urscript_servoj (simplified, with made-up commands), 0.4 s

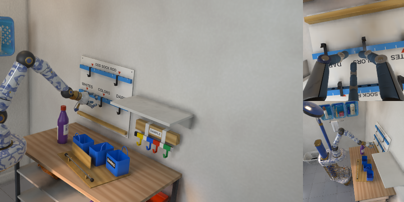R joints 3 24 -6 114 -21 -25 -33, 699 -56 1103, 91 0 -41, 26 78 57, 30, tips 0 -23 147, 20 12 147, -20 12 147. Torso joints 567. Base. Camera -629 -1523 1759, 77 57 -30, 62 -78 11
servoj([0.0508, 0.4156, -0.1017, 1.9857, -0.3633, -0.4309, -0.5798])
rq_move(201)
set_thumb([0.000, -0.023, 0.147])
set_index([0.020, 0.012, 0.147])
set_middle([-0.020, 0.012, 0.147])
set_torso([0.567])
set_base([0.000, 0.000, 0.0000])

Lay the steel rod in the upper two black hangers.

servoj([0.4873, 0.3220, 0.1955, 2.1280, -0.8191, -0.2369, -0.0655])
set_thumb([0.000, -0.023, 0.146])
